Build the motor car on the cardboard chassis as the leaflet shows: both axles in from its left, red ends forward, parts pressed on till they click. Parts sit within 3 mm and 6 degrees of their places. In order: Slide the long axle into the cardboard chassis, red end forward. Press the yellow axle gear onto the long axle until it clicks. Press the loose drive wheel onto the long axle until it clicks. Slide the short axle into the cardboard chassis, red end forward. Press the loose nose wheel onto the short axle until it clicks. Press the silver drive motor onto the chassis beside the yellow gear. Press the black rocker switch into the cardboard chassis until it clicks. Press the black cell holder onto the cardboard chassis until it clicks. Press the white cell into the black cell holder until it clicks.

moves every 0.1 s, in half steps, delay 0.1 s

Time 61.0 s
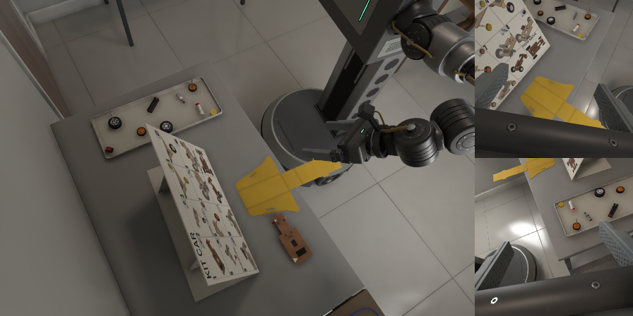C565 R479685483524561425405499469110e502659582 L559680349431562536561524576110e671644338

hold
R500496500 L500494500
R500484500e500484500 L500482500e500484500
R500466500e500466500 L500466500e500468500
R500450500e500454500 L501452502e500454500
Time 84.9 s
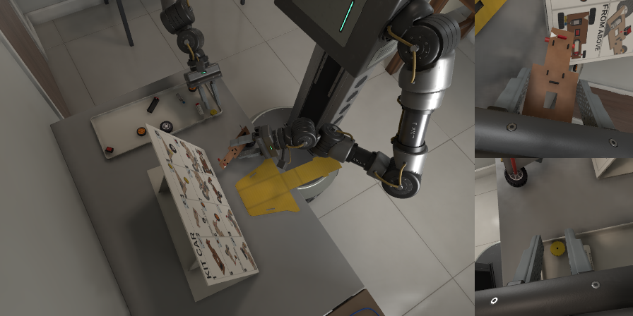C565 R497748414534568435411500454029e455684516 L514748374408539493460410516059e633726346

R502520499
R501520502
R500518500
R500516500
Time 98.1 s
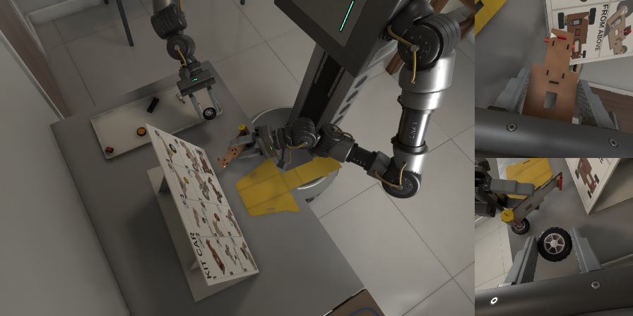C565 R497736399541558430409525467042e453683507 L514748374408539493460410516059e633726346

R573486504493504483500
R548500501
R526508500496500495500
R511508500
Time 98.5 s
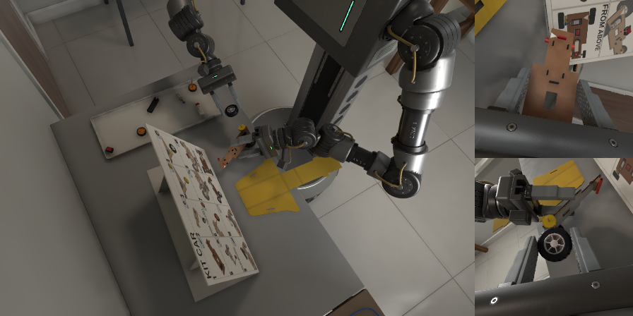C565 R512732399545550426411533468042e457690508 L514748375408539493460410516059e633726346

hold
hold
R502496490
R506494478503500501500
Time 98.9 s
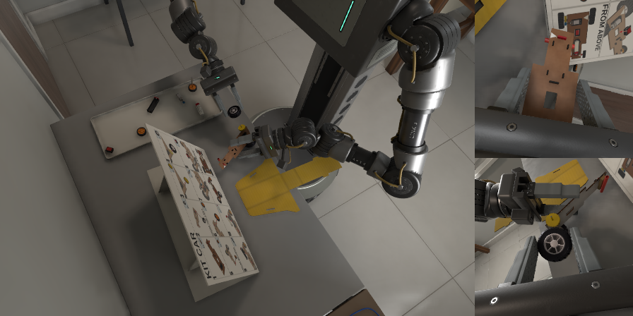C565 R514733399546548426412533467042e457692508 L514748375408539493460410516059e633726346

R509490466503502501500
R511488459
R511490460
R511494469502502499500
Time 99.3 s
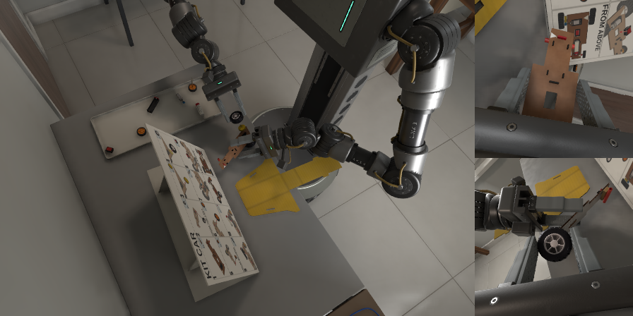C565 R515731392545549426411533468042e457692501 L514748374408539493460410516059e633726346

R509500481
R505506491
R504510498
R504508500
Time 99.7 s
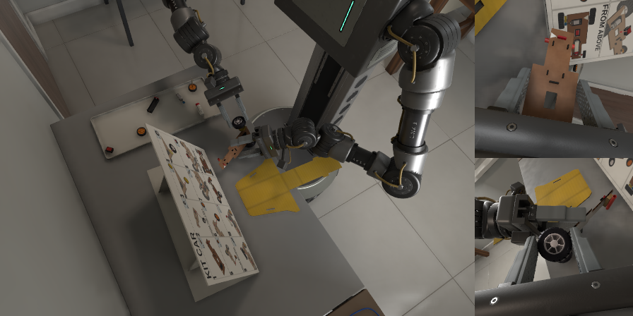C565 R517732388545550426411534469042e458693496 L514748374408539493460410516059e633726346

R504506500
R502506499
hold
hold
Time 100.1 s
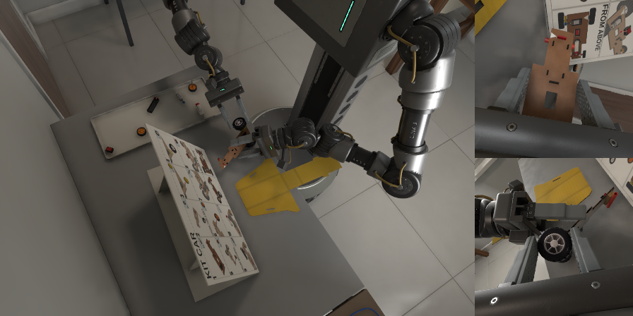C565 R518733388545550426411534469042e458694496 L514748374408539493460410516059e633726346

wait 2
R502500499
R502504499
R504508500
R504508500
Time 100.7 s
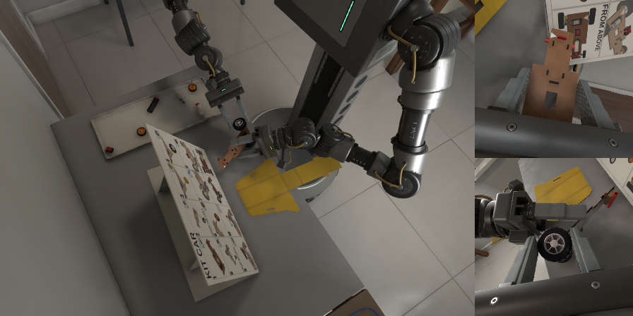C565 R518734388545550426411534469042e459694496 L514748374408539493460410516059e633726346

R504508498
R504510498
R506510498
R506514499
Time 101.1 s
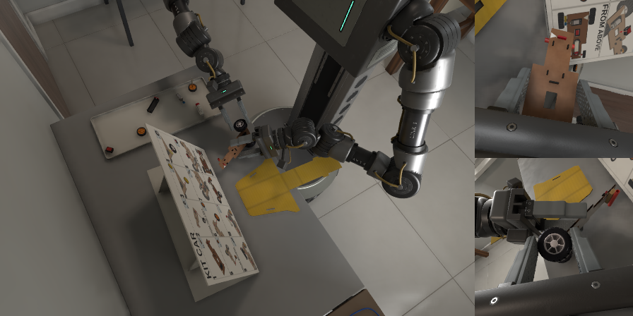C565 R518735388545549426411534469042e459696496 L514748374408539493460410516059e633726346

R508518499
R508520499
R507520497
hold
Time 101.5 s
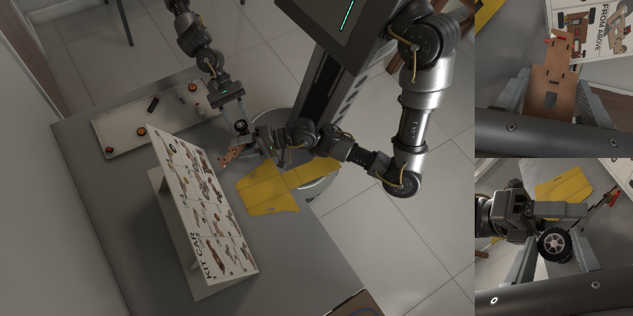C565 R519735388545548425411534469042e460696496 L514748375408539493460410516059e633726346

hold
R506520499
hold
R504518500
R503514501
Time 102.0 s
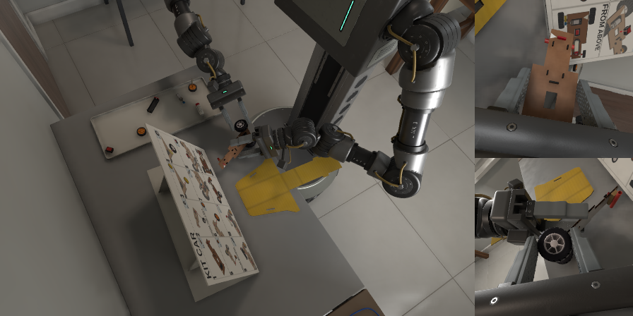C565 R519735388545548425411534469042e460697496 L514748375408539493460410516059e633726346

R500508500
R498502501
R498500501503500501510
hold
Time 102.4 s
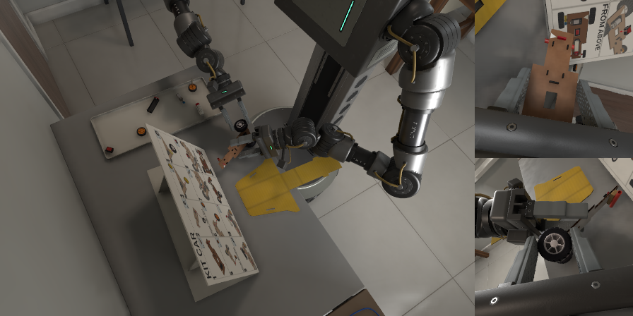C565 R519735388545549425411534469042e460696496 L514748375408539493460410516059e633726346

R499500503
hold
hold
hold
